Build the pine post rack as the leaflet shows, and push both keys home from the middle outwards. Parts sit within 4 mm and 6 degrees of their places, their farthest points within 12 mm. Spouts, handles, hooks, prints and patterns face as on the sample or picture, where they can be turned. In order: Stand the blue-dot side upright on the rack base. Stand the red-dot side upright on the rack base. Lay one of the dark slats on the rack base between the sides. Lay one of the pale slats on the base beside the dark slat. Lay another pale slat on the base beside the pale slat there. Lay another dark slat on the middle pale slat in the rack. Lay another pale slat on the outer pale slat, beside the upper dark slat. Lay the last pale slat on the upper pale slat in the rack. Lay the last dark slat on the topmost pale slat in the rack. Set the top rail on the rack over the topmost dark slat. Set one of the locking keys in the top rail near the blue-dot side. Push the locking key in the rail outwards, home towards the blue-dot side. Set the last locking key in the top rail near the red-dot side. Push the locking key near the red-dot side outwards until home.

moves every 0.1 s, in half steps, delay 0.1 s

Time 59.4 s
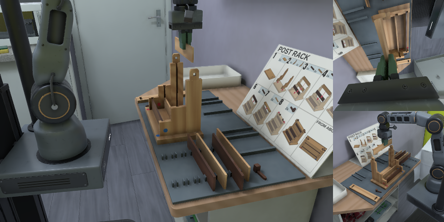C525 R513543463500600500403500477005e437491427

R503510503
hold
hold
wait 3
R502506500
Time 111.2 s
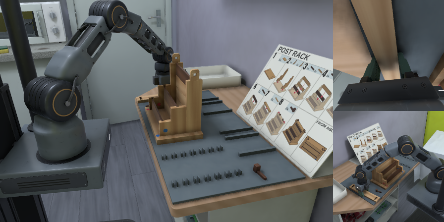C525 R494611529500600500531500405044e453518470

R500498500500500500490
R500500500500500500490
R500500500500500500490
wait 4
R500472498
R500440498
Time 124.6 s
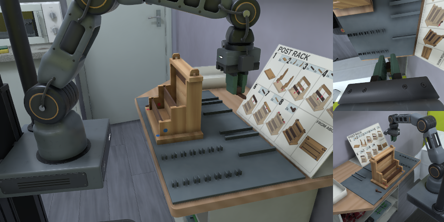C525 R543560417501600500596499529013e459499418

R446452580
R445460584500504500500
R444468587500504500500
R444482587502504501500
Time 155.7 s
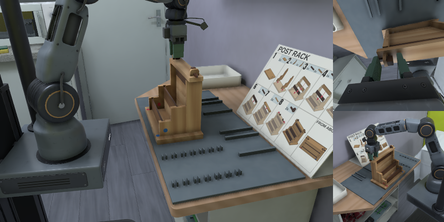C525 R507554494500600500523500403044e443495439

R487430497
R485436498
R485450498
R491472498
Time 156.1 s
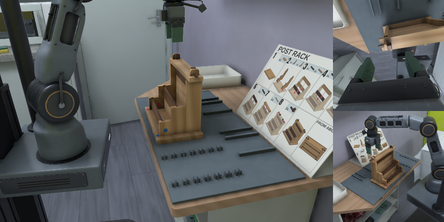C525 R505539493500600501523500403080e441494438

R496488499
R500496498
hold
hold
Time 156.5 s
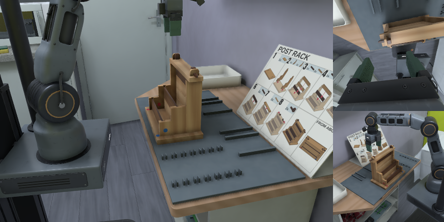C525 R503535493500600500523500403080e440493437

hold
hold
hold
hold
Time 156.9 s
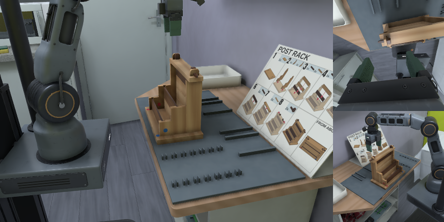C525 R503535493500600500523500403080e440493437

hold
hold
hold
hold
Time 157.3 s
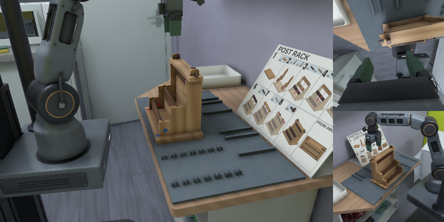C525 R503535493500600500523500403080e440493437

done
